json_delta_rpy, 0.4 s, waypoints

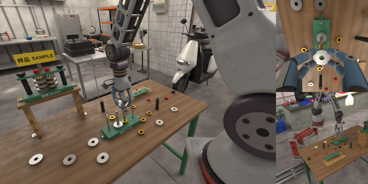R 608 -328 144, -1 0 -100, 68 -74 0, 26, tips 19 -21 145, 18 20 145, -18 23 146, -18 -24 146. Base. Camera 501 223 516, 5 -87 -49, -100 -5 -2

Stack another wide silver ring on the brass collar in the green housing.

{"arm": {"position": {"x": -0.9, "y": 0.8, "z": -36.0}, "rotation": {"roll": -0.1, "pitch": 0.0, "yaw": 0.0}, "grip": 0.09, "thumb": {"thumb_x": -0.4, "thumb_y": 11.2, "thumb_z": -3.9}, "index": {"index_x": 0.0, "index_y": -17.8, "index_z": -6.9}, "middle": {"middle_x": 0.0, "middle_y": -21.9, "middle_z": -8.0}, "ring": {"ring_x": 0.0, "ring_y": 23.6, "ring_z": -8.9}}}
